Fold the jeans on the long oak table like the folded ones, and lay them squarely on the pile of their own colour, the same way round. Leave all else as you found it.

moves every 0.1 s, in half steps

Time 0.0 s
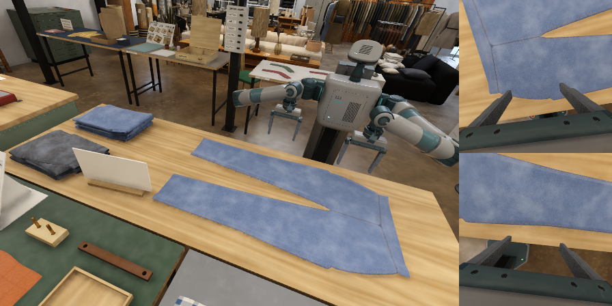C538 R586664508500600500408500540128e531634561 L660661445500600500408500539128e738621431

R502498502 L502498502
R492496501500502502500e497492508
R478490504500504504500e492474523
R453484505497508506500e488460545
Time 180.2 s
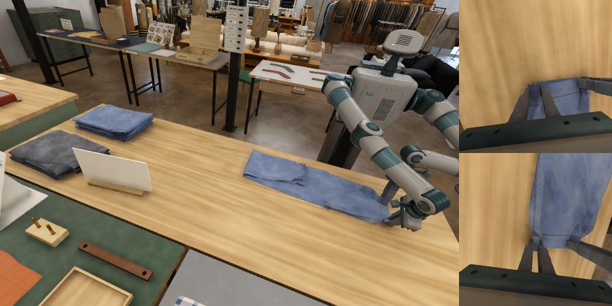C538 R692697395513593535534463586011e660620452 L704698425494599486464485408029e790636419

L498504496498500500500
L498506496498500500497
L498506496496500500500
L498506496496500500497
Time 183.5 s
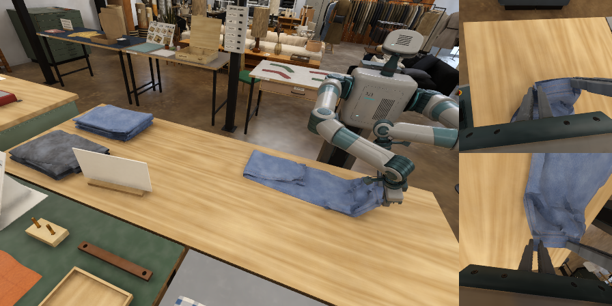C538 R677670401544588520522468592011e611611463 L688671428523590464456477413011e749596415

R466444515493500487504 L466444515493500487500e429410531
R466444515495500487500 L466444517493500487500e430410537
R466444515495500487500 L466446517493500487500e436412540
R466444515495500487500 L466446515495500487500e435414546
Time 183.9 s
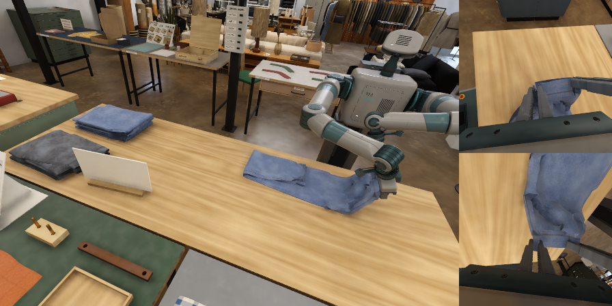C538 R672661403550585517520470593011e602609468 L683662430530587461454477414011e737580421

R466446515495500487500 L466446515495500489500e439420548
R466446515495500487500 L466444515495502489500e443434547
R466446517495500487500 L466444515493502489500e445440549
R466446517495502489500 L466446515493502489500e445442553
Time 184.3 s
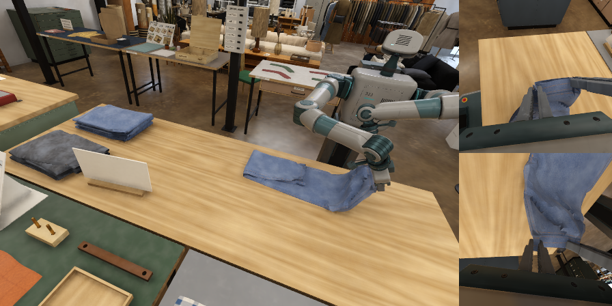C538 R666652405556581514518471594011e595607473 L677653432535584458452478415011e727567429

R468446515495502489500 L466446515495500489500e447450551
R468448515495500489500 L468450515495500489500
R473454513495500489500 L473454513495500491500
R479462510 L479462510495500493500
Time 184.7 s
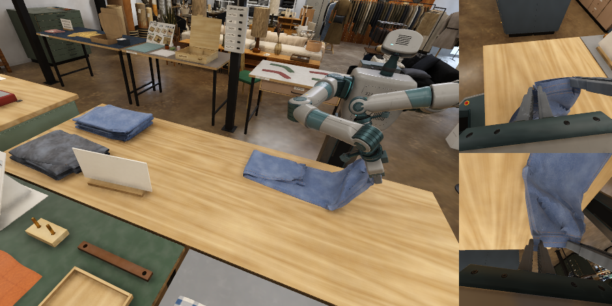C538 R660644408561578511517473595011e589606477 L671645435540580456451478416011e719560437

R485472509499500494500 L485470509496500496500
R491480505 L491480505
hold
hold
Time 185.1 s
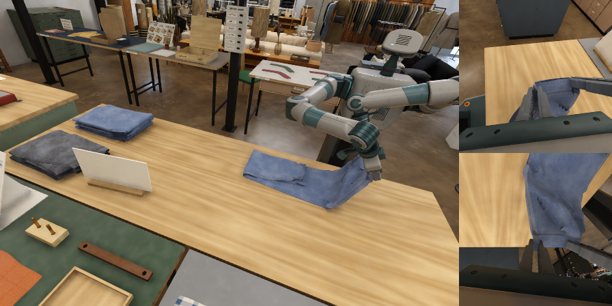C538 R658642408563577511516473595011e587605479 L669642435542579455451478416011e716559440

L504498502
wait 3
R504498502 L504498502500500498500
R506498501 L506498503
R508498501
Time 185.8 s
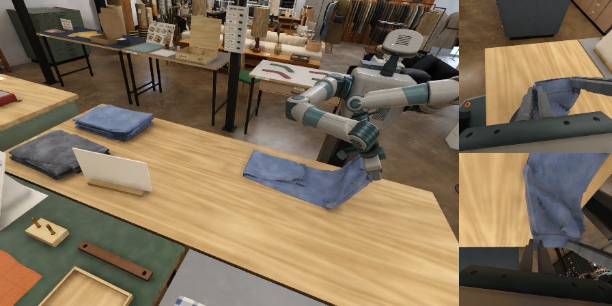C538 R658642408563577511516473595011e587605479 L669642435542579455451478416011e716559440

hold
L504496500
hold
hold
hold
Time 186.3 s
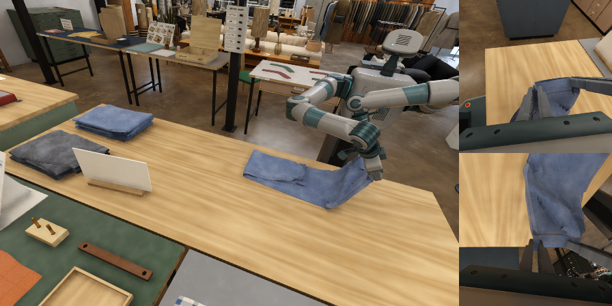C538 R659642408563577511516473595011e587605479 L670642435542579455451478416011e716559440

B500499500
B500493500
B499483500
B499472500
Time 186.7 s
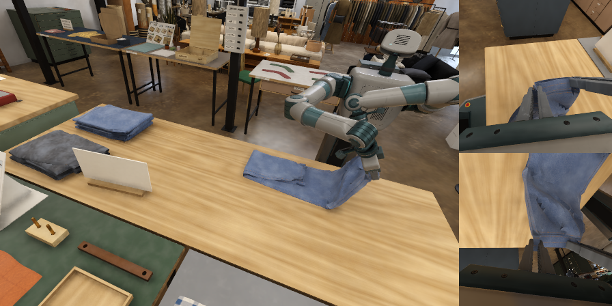C538 R655642409562577512516473595011e584605480 L666642436542579455451478416011e713559441

B498463500
R493496505498502500500 B498455500
B498448500
B498443500
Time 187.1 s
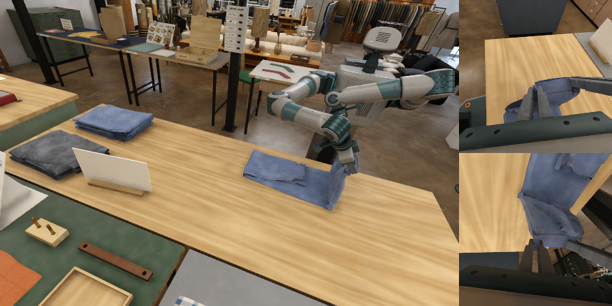C538 R635641417563577511517474595011e566605487 L646642444542579455451478416011e695559448

R500498502500500500500 B498439500
B497437500
B497436500
R502498502 B497436500
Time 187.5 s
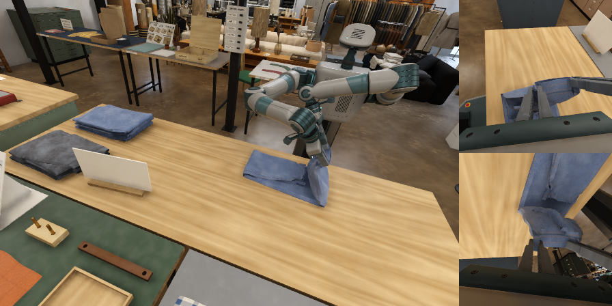C538 R609641428563577511516473595011e540605497 L620642455542578455451478416011e670559458

B498438500
B498442500
B498448500
B498455500
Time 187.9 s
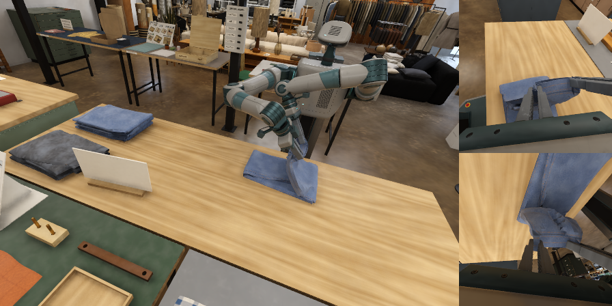C538 R586642436563577511516473595011e516605506 L597642463543578455451478416011e646559467

B498463500
B499472500
B499482500
B500492499
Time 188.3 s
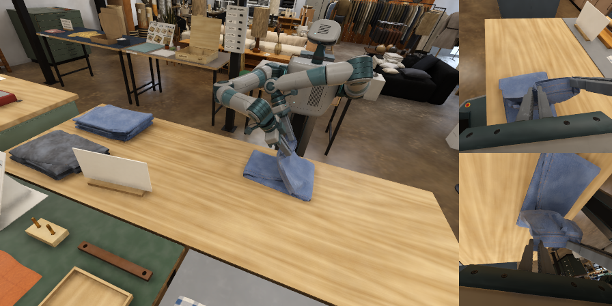C538 R576642440563577511516473595011e505605511 L587642467543578455451478416011e634558472

hold
hold
hold
hold
